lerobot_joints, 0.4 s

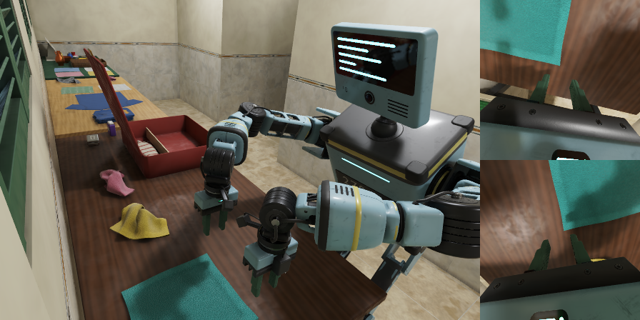R joints 135 19 -106 68 105 -83 -45, 631 -129 114, 4 0 -100, 100 3 4, 40. L joints 137 15 -109 67 108 -82 -40, 626 99 114, 5 1 -100, -100 -1 -5, 40. Torso joints 355. Base. Camera 946 422 654, -51 -73 -45, -83 55 6
{"right_j1.pos": 135.3, "right_j2.pos": 18.7, "right_j3.pos": -106.3, "right_j4.pos": 67.7, "right_j5.pos": 105.5, "right_j6.pos": -83.2, "right_j7.pos": -45.1, "right_grip.pos": 37, "left_j1.pos": 136.9, "left_j2.pos": 14.6, "left_j3.pos": -108.9, "left_j4.pos": 66.9, "left_j5.pos": 107.9, "left_j6.pos": -81.6, "left_j7.pos": -40.3, "left_grip.pos": 37, "t1.pos": 355.0, "forward.pos": 0.0, "left.pos": 0.0, "turn_left.pos": 0.0}

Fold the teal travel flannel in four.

{"right_j1.pos": 128.3, "right_j2.pos": 14.4, "right_j3.pos": -107.4, "right_j4.pos": 59.0, "right_j5.pos": 102.8, "right_j6.pos": -78.8, "right_j7.pos": -49.0, "right_grip.pos": 37, "left_j1.pos": 129.7, "left_j2.pos": 8.5, "left_j3.pos": -110.6, "left_j4.pos": 56.5, "left_j5.pos": 106.0, "left_j6.pos": -77.6, "left_j7.pos": -43.8, "left_grip.pos": 37, "t1.pos": 354.3, "forward.pos": 0.0, "left.pos": -0.2, "turn_left.pos": 0.0}
